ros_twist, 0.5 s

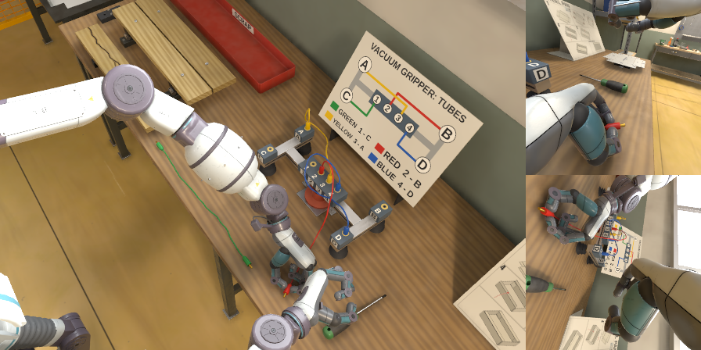R 706 -449 194, 77 -50 -40, 57 81 9, 9, tips 24 37 133, 26 80 136, 9 54 92. L 642 -296 3, -53 -36 -76, -58 82 2, 0, tips 25 -43 132, 27 -71 134, 9 -54 81. Camera 321 -635 1229, 32 46 -83, 82 -57 0

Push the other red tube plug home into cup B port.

right_twist: {linear: {x: 0.000, y: 0.000, z: 0.000}, angular: {x: 0.00, y: 0.00, z: 0.00}}
right_gripper: {position: 0.009}
right_thumb: {thumb_x: 0.000, thumb_y: 0.000, thumb_z: 0.000}
right_index: {index_x: 0.000, index_y: 0.000, index_z: 0.000}
right_middle: {middle_x: 0.000, middle_y: 0.000, middle_z: 0.000}
left_twist: {linear: {x: 0.062, y: 0.015, z: 0.208}, angular: {x: 0.16, y: -0.68, z: -0.18}}
left_gripper: {position: 0.000}
left_thumb: {thumb_x: 0.002, thumb_y: -0.004, thumb_z: -0.001}
left_index: {index_x: 0.002, index_y: 0.004, index_z: -0.001}
left_middle: {middle_x: 0.000, middle_y: -0.001, middle_z: -0.002}
